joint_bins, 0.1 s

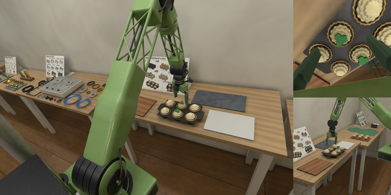R joints -9 47 115 0 18 29, 774 112 107, 0 0 -100, -34 -94 0, 104. Torso joints 816. Base. Camera -12 -375 822, 56 59 -58, 62 -77 -18

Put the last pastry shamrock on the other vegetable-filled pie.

126 123 135 128 127 130 255 128 128 128 128
